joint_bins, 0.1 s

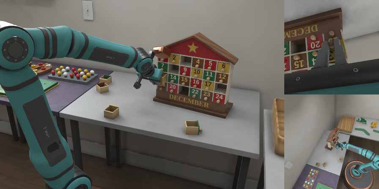R joints 13 -17 129 24 26 -33, 604 -79 137, 70 3 -71, -4 100 0, 13. Base. Camera -515 -685 671, 77 47 -43, 52 -85 1

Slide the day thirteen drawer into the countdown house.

128 129 130 151 118 106 21 128 128 128
